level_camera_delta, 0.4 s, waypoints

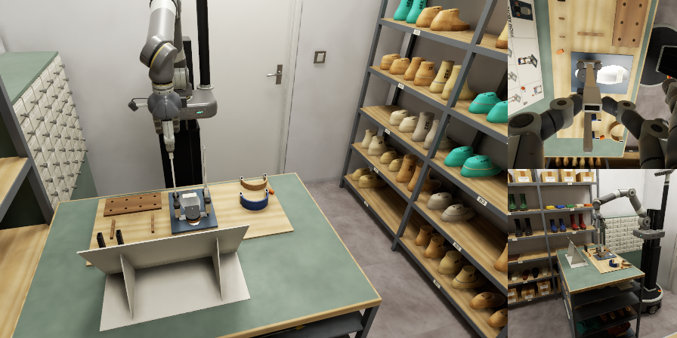R -254 508 921, -1 100 4, -27 -4 96, 20, tips 0 -23 175, 30 97 176, 0 20 177, -30 98 175. Base. Camera 858, 2 55 84, 100 -4 0

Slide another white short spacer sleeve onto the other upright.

R496574499512502454485t500508498i500500500m500488496r500500500 B500500500
